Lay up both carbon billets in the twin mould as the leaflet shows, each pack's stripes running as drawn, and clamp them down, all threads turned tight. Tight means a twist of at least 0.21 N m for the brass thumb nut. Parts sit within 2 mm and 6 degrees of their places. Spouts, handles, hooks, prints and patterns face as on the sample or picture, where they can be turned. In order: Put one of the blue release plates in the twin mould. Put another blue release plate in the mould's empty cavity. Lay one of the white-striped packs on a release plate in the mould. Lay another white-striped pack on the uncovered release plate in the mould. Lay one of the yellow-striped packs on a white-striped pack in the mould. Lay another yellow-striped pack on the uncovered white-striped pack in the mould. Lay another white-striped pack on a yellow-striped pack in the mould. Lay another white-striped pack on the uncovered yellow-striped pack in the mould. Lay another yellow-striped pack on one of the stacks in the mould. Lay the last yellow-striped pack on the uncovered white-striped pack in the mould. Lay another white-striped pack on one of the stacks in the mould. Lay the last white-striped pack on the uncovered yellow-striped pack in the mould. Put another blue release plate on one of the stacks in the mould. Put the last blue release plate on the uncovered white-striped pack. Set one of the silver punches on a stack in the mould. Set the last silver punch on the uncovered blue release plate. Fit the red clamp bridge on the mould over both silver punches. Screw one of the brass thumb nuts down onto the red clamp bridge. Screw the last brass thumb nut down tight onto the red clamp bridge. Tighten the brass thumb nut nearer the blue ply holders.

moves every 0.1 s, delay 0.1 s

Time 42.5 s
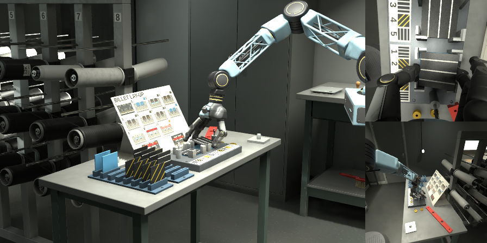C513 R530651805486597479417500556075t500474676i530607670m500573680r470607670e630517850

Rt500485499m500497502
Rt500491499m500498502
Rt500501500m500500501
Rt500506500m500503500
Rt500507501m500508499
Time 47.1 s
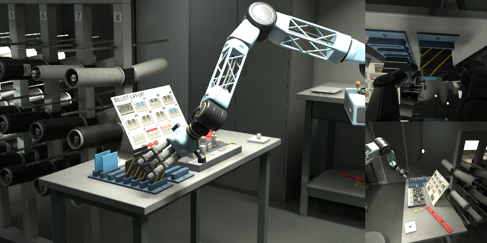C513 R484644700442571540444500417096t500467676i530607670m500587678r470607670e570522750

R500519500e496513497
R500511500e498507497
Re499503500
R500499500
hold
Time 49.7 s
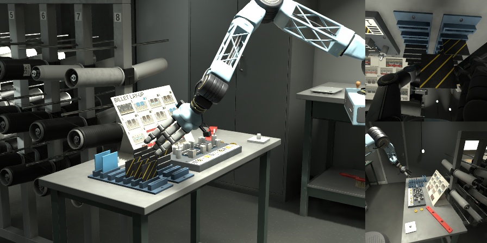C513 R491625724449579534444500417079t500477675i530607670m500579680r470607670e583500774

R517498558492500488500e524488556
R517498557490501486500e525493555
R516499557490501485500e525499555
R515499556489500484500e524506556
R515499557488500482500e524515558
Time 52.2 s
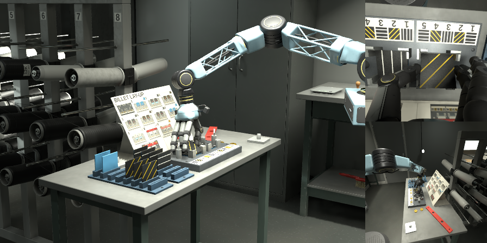C513 R511650790516598487444498417079t500477675i530607670m500578680r470607670e600532833

R499506501
hold
hold
R500500500
Rt500492500m500503500
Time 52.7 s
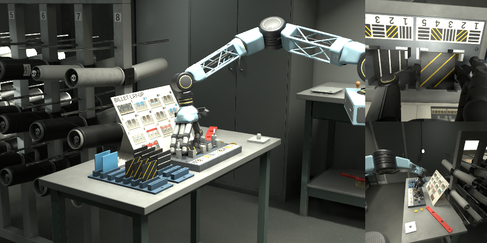C513 R511651790516598487443498418079t500477675i530607670m500579680r470607670e600533833

Rt500487500m500502501
Rt500486499m500501501
Rt500491500m500503500
Rt500500501m500503498
Rt500505501m500503498
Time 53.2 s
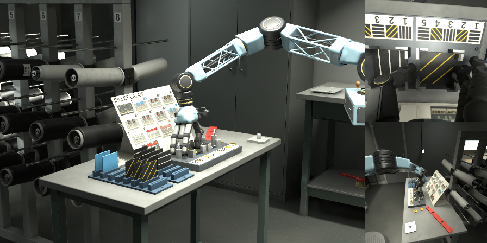C513 R511651790516598487443498418096t500464675i530607670m500583681r470607670e600533833

Rm500503498
Rm500501498
hold
hold
Rm500501500
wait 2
R500486500e503495502
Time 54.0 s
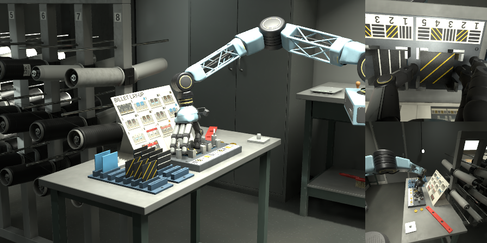C513 R511651790516598487443498418093t500469676i530607670m500585678r470607670e600533833

R500471499
R500457498
R498452492501500502500e507471496
R490460474505500507500e502467487
R483474456509500512500e492466474
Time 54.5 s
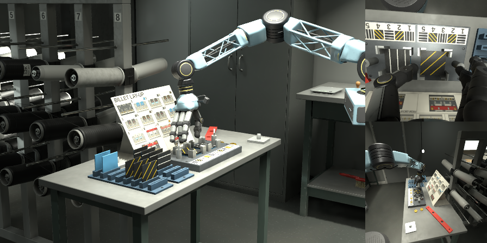C513 R510633788513599488443498418093t500469676i530607670m500585678r470607670e603520831

R477488441511500515500e483467462
R475495437512500516500e479470455
R476498439512500517500e477474450
R477499441512500517500e478476446
R478500444511499516500e479481445
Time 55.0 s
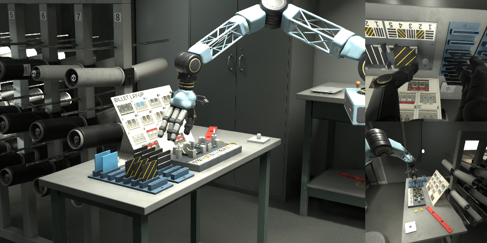C513 R498628758486599509443499418093t500469676i530607670m500585678r470607670e593506807

R479500446510499515500e479486444
R479499449510500515500e480492445
R480500450510500515500e481497445
R480500451510500515500e482501444
R480500451510500514500e483505443
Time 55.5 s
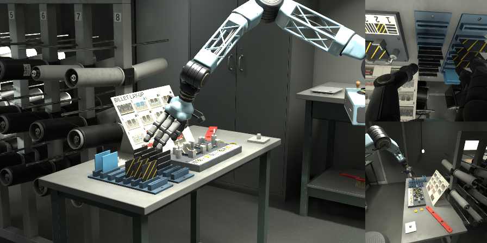C513 R486628731461588526444499417093t500469676i530607670m500585678r470607670e582502778

R480501451510500514500e483512442
R481506453510499514500e483518443
R485521462508499511500e483527452
R489536475506500508500e483534464
R494544489503500505500e485536478
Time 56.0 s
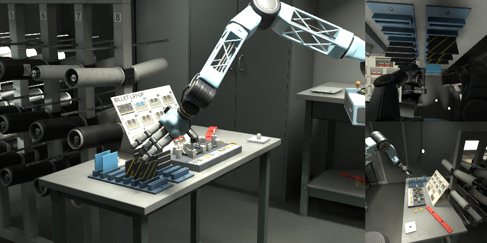C513 R477632708444573538444500417093t500469676i530607670m500585678r470607670e573513752

R498543497e489530488
R501536502e492524494
R500526502e494518497
R500514501
hold
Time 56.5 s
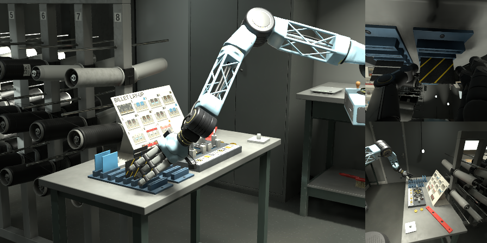C513 R476651706442571540444500417093t500469676i530607670m500585678r470607670e569525748

hold
hold
Rt500505500m500497500
Rm500486503
Rm500484504
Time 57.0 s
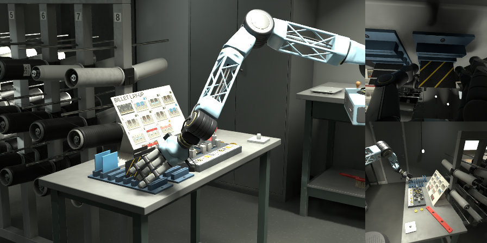C513 R476651706441571539444500417085t500472676i530607670m500580679r470607670e569525748

Rm500484503
Rt500503500m500484503
Rt500505499m500484503
Rt500507498
Rt500509497
Rt500511497
Rt500512497m500485502
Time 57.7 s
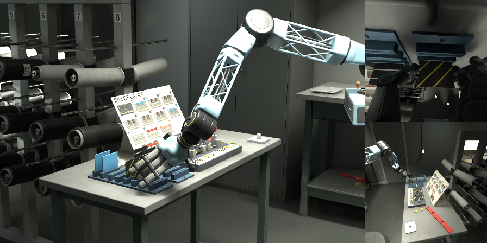C513 R476651706441571539444499417079t500472676i530607670m500575681r470607670e569525749

hold
hold
R500486500
R500470501500501500500
R502454505499506499500e510472507
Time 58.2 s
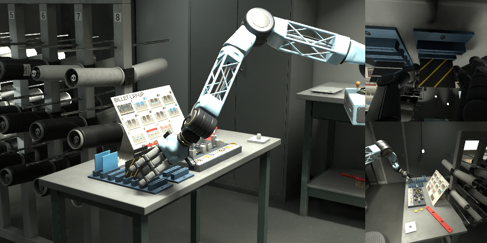C513 R476645706441571539444499417079t500474676i530607670m500576680r470607670e571520749

R506448513498513496500e510473510
R511455527495525494500e508480514
R516467539491537492500e504492516
R519482547488545492500t500499500e500504521
R520492550486548493500t500498500e498510528
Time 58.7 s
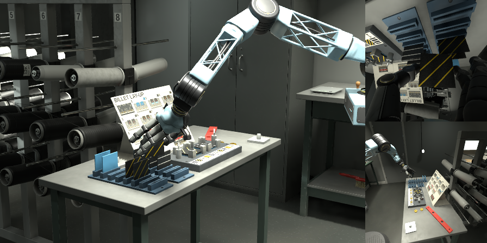C513 R483626722472581552411499455080t500473676i530607670m500576680r470607670e574512757

R521497552485548495500e500509536
R521498553485548498500t500504498e504506544
R522499553485548501500t500509497e509502552
R522499553485548503500t500514496e515497558
R522499552486546505500e522491560
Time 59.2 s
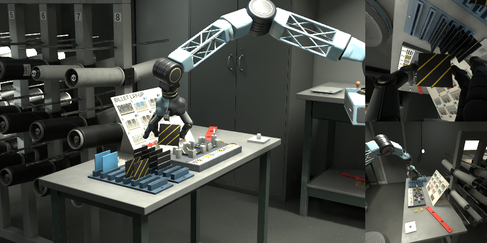C513 R496625751514595529411499546079t500470676i530607670m500573681r470607670e578513781

R523498551487545507500e529485560
R523499550489544509500t500504500e535480558
R524499550491544511500t500505500e540476554
R524499550493545512500t500507499e544470547
R525498550495546514500t500511498e547465538
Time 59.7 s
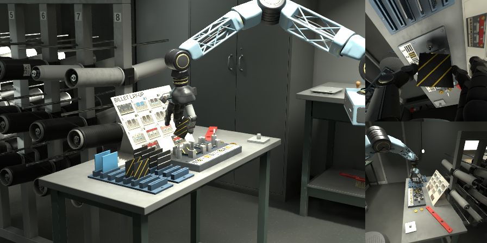C513 R506624774508600504465499594080t500470677i530607670m500573681r470607670e596502809

R525498550497546514500t500514497e546461525
R525500548499544514500t500517495e540460510
R522503543502541513500e530463496
R520507538504537511500e518468485
R515513529504528508500e506479481
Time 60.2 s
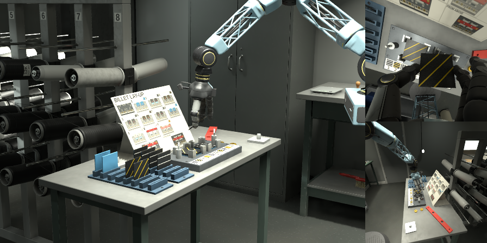C513 R518626798486599506541500591079t500475676i530607670m500577680r470607670e615482813

R510518519503518505500e496491484
R505515509502509503500e494499490
R501506503
R501500501501501500500
hold
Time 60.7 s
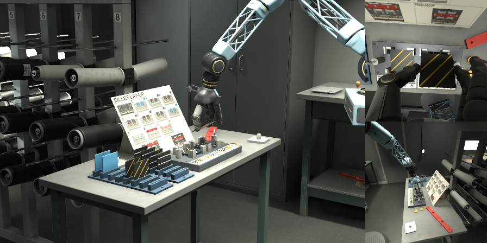C513 R521631803482598511556501583079t500475676i530607670m500577680r470607670e613480809

hold
R499508499501499499500
R499517499
R498524499
R499525500500500499500
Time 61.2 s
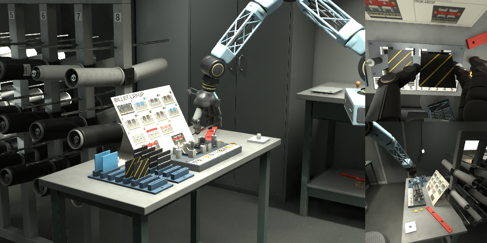C513 R520637803483598512556499583079t500475676i530607670m500577680r470607670e610484808

R500522500e488514502
R500520500e490512501
R501518500501500500500e491510499
R502516499
R503513498
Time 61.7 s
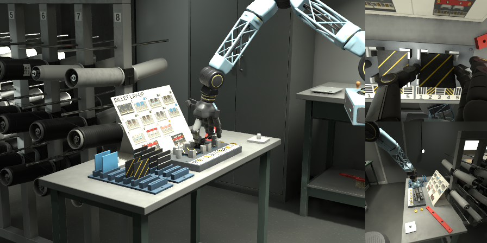C513 R520648803484598512556498583079t500476676i530607670m500577680r470607670e604490808

R503511498
R502507499
hold
hold
hold
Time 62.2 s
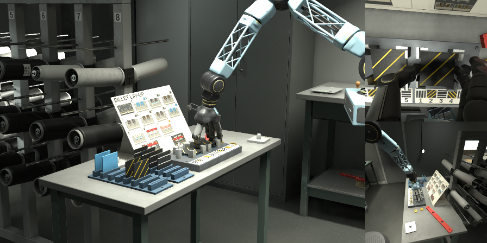C513 R521651802484598512556498583079t500476676i530607670m500578680r470607670e602491807

Rt500494500m500497501
Rt500489500m500502501
Rt500486499m500501501
Rt500490499m500501501
Rt500499500m500505499
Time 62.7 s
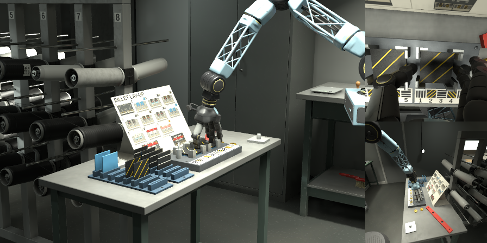C513 R521651802484598513556498583094t500463675i530607670m500580681r470607670e602491807

Rt500505500m500505498
R500500500
Rt500504500
Rm500501499
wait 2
R500485500
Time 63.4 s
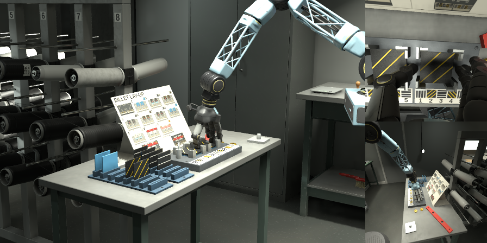C513 R521651802484598513556498583092t500469675i530607670m500584678r470607670e602491807

R500470499500499500500
R499455498499495499500e525479510
R498453495498489498500e528483517
R495464492498478496500e522496524
R493478488497469494500e512511528
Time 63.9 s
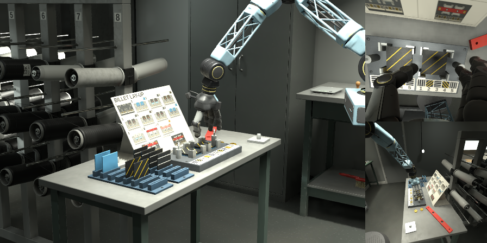C513 R520633801485598510546498589093t500469675i530607670m500584678r470607670e613483812

R490491485497464492500e503523528
R489496484498462492500e495528524
R489498481499459491500e488530517
R488499479501456490500e482530508
R487500477503454490500e477528498
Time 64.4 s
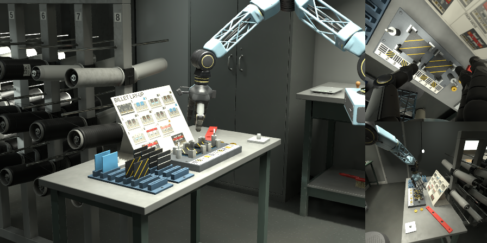C513 R516628792496600501478498598093t500469675i530607670m500584678r470607670e610496822

R485500475505453490500e473524488
R485499473507452491500e471518479
R485500472509452492500e471514473
R485499470511452493500e473509469
R485499469513453495500e476503466
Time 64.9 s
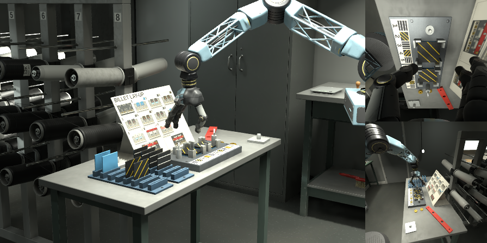C513 R508628779506599515411499545093t500469675i530607670m500584678r470607670e595506811

R484499467515453497500e480497464
R484500465516453500500e484493464
R483499463517454503500e488489464
R481499460518455506500e491487465
R480500458517458509500e493487466
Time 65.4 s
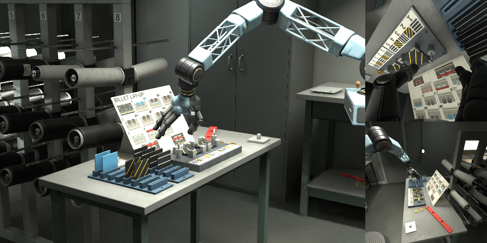C513 R499627761483590540408500462093t500469675i530607670m500584678r470607670e587503793

R480501456516462512500e493490468
R482510461514469513500e490500471
R485526468510478512500e484516476
R489540479506487509500e481528483
R495545491e482532491
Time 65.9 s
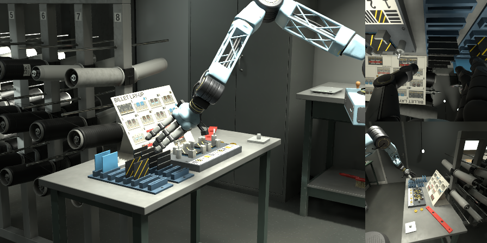C513 R488634741444573540442501418093t500469675i530607670m500584678r470607670e580507779

R500541499e485530496
R501533502e490524499
R501522501
hold
hold
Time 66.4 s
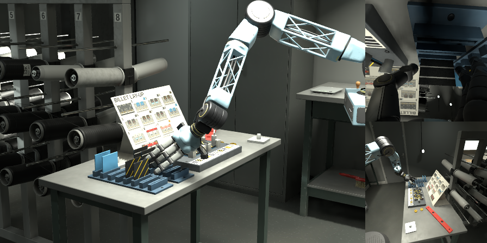C513 R488651740442571540444500417093t500469675i530607670m500584678r470607670e575517777

hold
R500500500
Rt500507500m500493501
Rm500484504
Rm500484504
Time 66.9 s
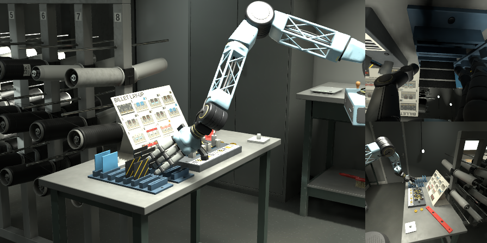C513 R488651740442571540444500417082t500473676i530607670m500578680r470607670e575517778

Rm500484503
Rt500507500m500484503
Rt500510499
Rt500513498
Rt500515496
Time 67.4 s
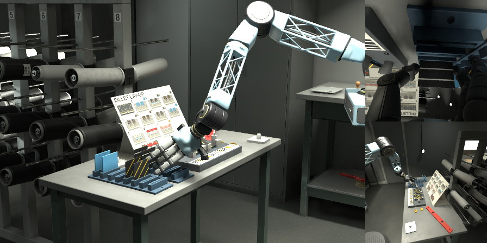C513 R488651740442571540444500417079t500473677i530607670m500576681r470607670e575517778

Rt500516494
Rt500516493
hold
hold
R500486500
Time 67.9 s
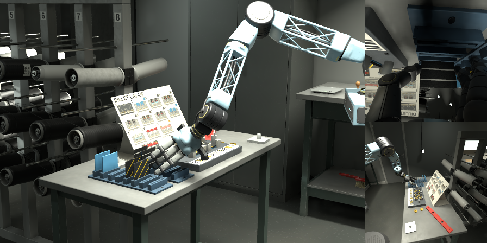C513 R488651740442571540444500417079t500478675i530607670m500580680r470607670e575517778

R500471500500501500500
R503456504498505498500e514469506
R506452508496510495500e517468510
R508458515492517491500e517473513
R511469519489523488500e513485517
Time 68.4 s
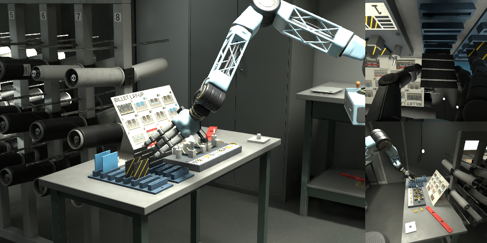C513 R490631744452577543433500426079t500478675i530607670m500580680r470607670e582503781

R513479525485529487500e510496525
R516486530481533487500e510503532
R519492534478536489500e513509542
R520496536475538491500e517512551
R520498536475538494500e522511555
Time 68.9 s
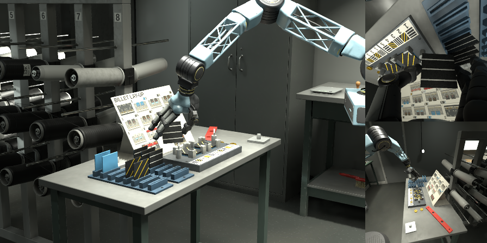C513 R499625759492596528403499476079t500478675i530607670m500580680r470607670e589504799

R519498535476536497500e528509556
R519500532477533500500e534506555
R519502530479531503500e538505554
R519505529480530505500
R518510527481528507500
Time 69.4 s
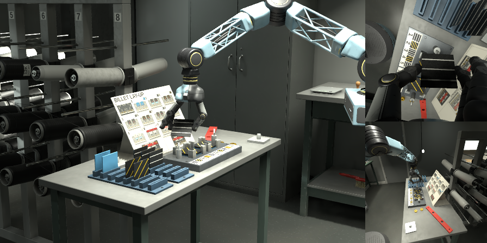C513 R509625774496600491406499535079t500478675i530607670m500580680r470607670e607507827

R514515521486522506500
R510518514491515504500
R504513506495508502500e511508514
R502505502
hold
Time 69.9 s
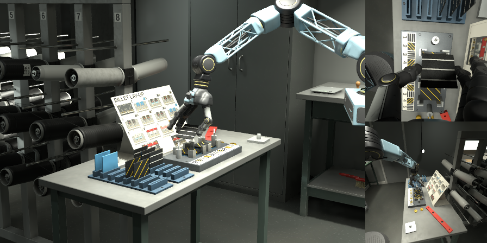C513 R513631781486597479417500556079t500478675i530607670m500580680r470607670e617509838

hold
R500510498500500501500
R501520497
R501525496500500501500
R501524497501500502500e493510500
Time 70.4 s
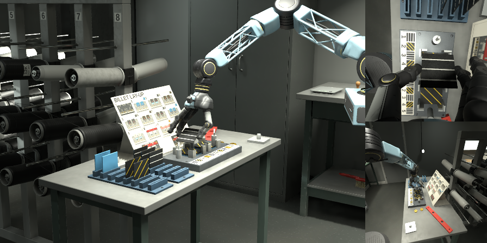C513 R513638779485596478417500556079t500478675i530607670m500580680r470607670e615512837

R501522499
R501519500
R500517501
R501515501
R501513502
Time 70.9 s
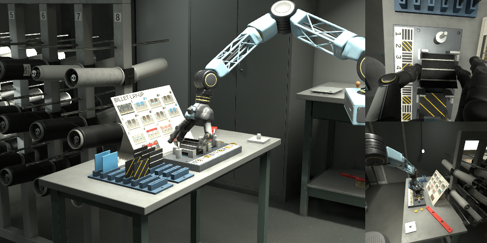C513 R514648779484596479417498556079t500478675i530607670m500580680r470607670e612517837

R501510501
R500506500
hold
R500500500
hold
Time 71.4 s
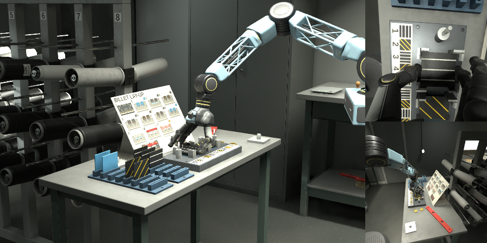C513 R514651780483596479417498556079t500478675i530607670m500580680r470607670e611518837

R500500500t500491500m500499502
Rt500486499m500495503
Rt500487499m500494503
Rt500491500m500495503
Rt500500501m500498502
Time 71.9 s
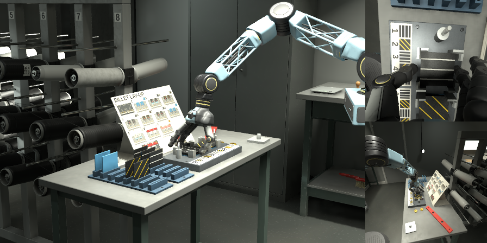C513 R514651780483596479417498556091t500466674i530607670m500580682r470607670e611518837

Rt500504501m500502500
Rt500505500m500510497
Rm500516494
Rt500502500m500511495
Rt500501501m500502498
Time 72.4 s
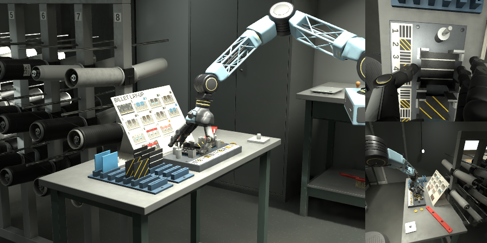C513 R514651780484596479417498556101t500469675i530607670m500593678r470607670e611518837

Rt500500501m500499500
Rm500496501
hold
R500498500
R500486500e505495502
R499472499500498499500e508490502
R494459494501487499500e505490499
